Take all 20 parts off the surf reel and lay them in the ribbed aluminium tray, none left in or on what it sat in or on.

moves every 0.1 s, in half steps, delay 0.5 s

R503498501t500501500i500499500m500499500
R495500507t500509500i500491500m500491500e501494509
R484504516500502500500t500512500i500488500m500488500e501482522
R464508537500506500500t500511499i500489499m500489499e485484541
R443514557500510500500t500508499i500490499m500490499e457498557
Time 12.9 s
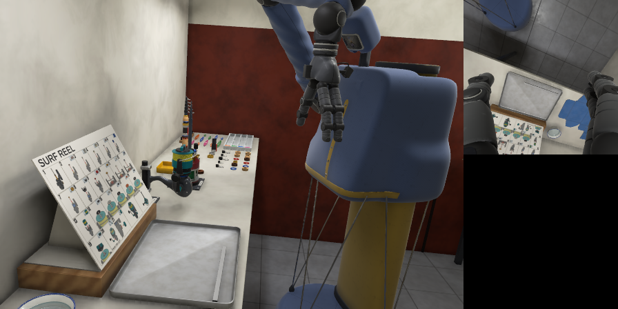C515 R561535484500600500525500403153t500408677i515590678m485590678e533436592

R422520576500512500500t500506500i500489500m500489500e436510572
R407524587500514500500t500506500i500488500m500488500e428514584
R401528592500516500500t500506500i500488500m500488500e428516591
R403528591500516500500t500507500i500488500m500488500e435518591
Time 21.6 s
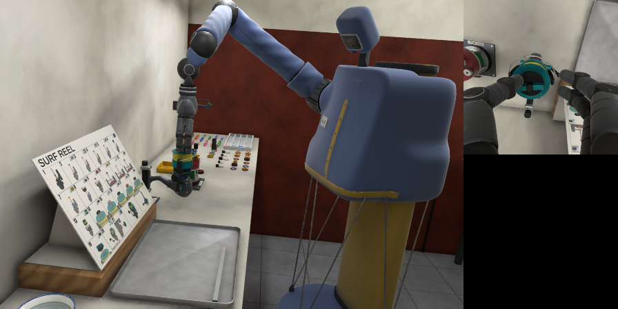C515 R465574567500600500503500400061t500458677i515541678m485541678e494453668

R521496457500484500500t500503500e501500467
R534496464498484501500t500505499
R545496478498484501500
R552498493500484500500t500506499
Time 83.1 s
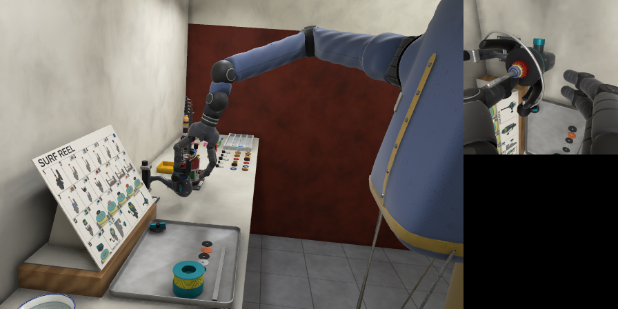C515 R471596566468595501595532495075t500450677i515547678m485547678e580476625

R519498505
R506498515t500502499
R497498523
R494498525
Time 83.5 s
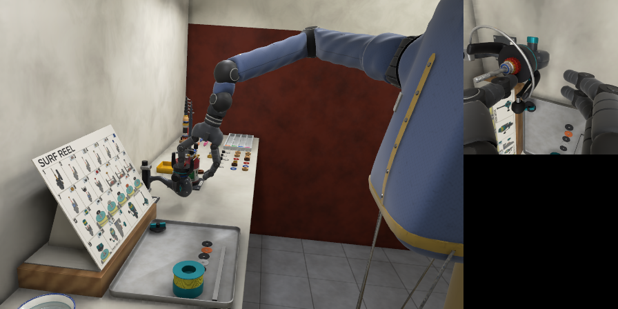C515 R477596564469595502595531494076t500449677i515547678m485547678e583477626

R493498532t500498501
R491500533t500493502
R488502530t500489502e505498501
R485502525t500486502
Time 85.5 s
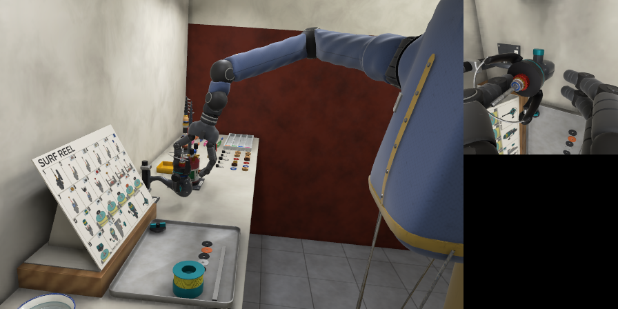C515 R471596569469595502595531494082t500443677i515547678m485547678e582477626

R512500512
R495500524t500501500
R489498529t500499501
R491500536t500496501
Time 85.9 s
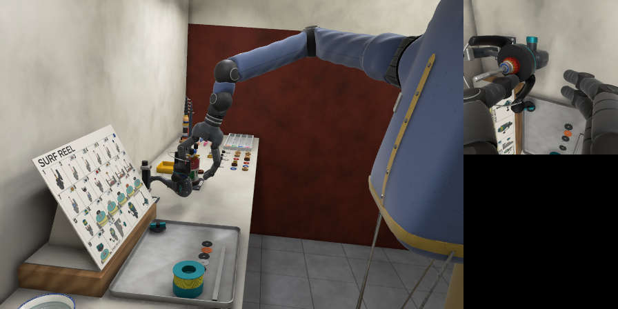C515 R477595564469595502595531494071t500454676i515547678m485547678e584476626

R490502538t500490502
R486504536t500486502
R477502532t500483502
R471502522t500479503e480492493
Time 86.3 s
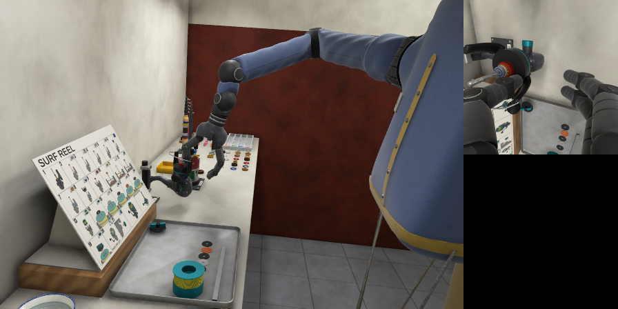C515 R478595568469595502595531495063t500462675i515547678m485547678e587477627

R469502506t500478503
R476500491t500483501
R490494478
R502494471t500499500
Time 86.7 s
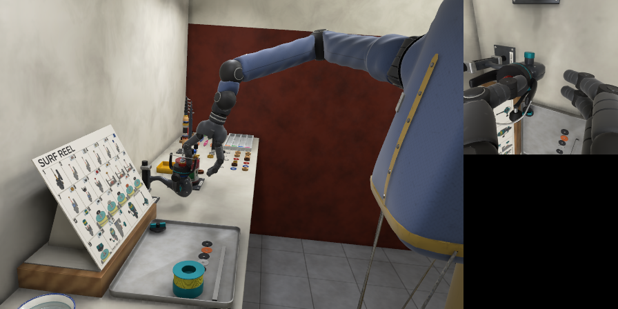C515 R477595575468595502595532495062t500463675i515547678m485547678e591479628

R509496467t500507500
R508498465t500510499
R509498464t500512499
R517498465t500514499
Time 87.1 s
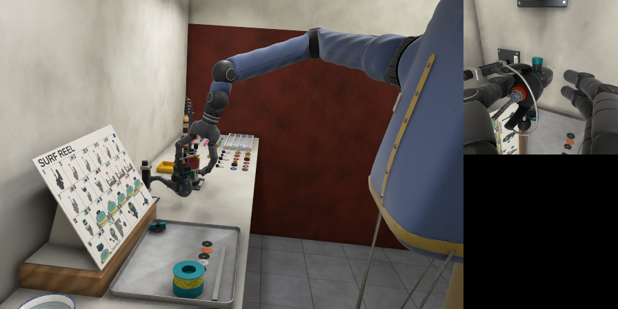C515 R471596575469595502595531494085t500440677i515547678m485547678e585477627

R525496471t500515499
R530496480t500515499
R532496491t500512499
R526498497t500505500
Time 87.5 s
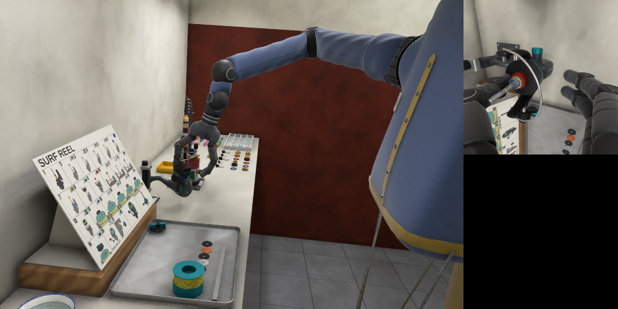C515 R472596568469595502595531494084t500441677i515547678m485547678e582476626

R515498498t500501500
R505498497t500499501
Rt500498501
Rt500497501
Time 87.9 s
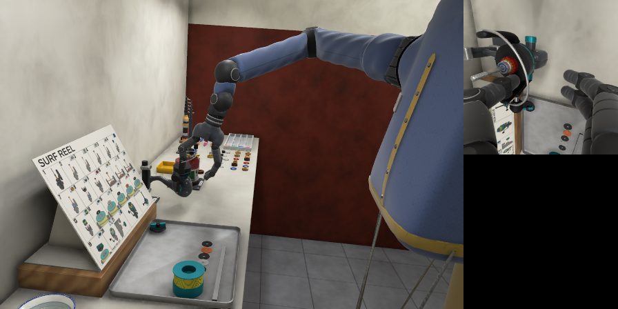C515 R478596564469595502595531494069t500456676i515547678m485547678e584477626

Rt500496501
Rt500496500
Rt500496500
R500498500
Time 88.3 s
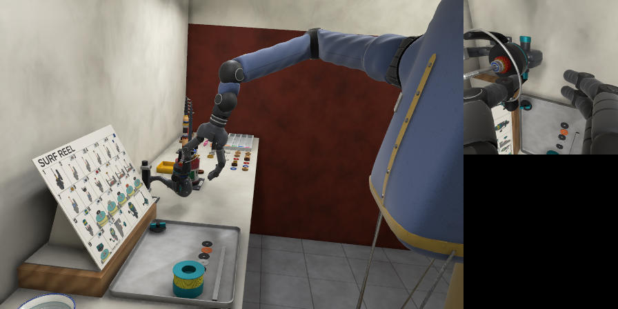C515 R479596564469595502595531494069t500456676i515547678m485547678e585477627

R497498511e505498501
R493496523
R490496531
R491498540
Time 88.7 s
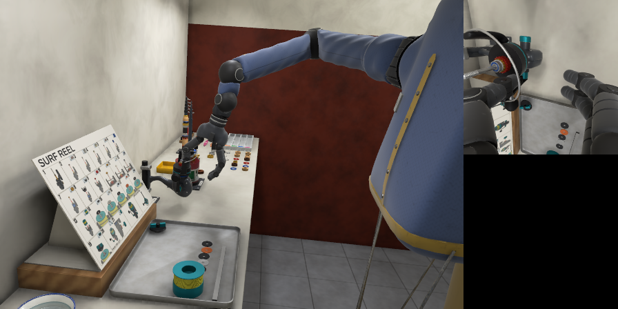C515 R480596564469595502595531494074t500452677i515547678m485547678e585478627

R488502547t500492501
R484504544t500485502
R477504532t500481502
R471502517t500478502
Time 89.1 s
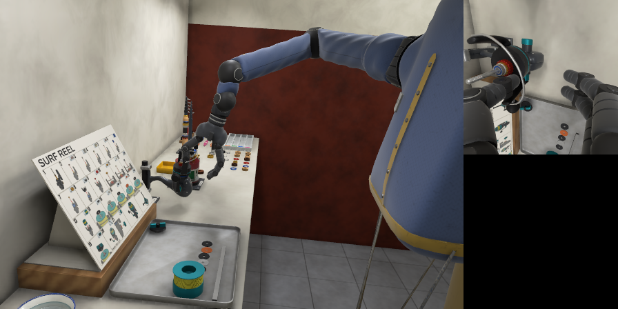C515 R478595566469595501595531497068t500457676i515547678m485547678e586477627

R470500501t500480501
R480496489t500487500
R494494478t500501500e480494493
R502494471t500508500e483492494
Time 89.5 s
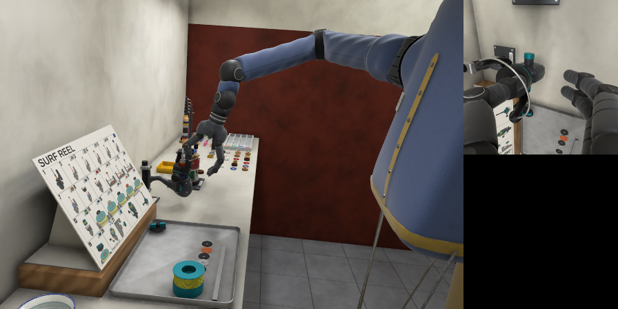C515 R477595576468595502595532495066t500459675i515547678m485547678e591478628

R506496466t500510500
R508498465t500508500
R514498464t500511500
R519498466t500513500
